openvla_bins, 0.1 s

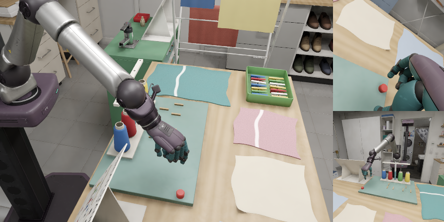R 15 137 825, -1 78 62, 93 25 -29, 39, tips 15 9 124, 15 83 125, 6 44 74, -10 40 66, -22 39 59. Base. Camera 1637, 1 -78 -62

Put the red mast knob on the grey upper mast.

132 138 126 128 129 129 80 128 129 128 128 127 128 128 128 128 128 128 128 128 128 128 128 128 128
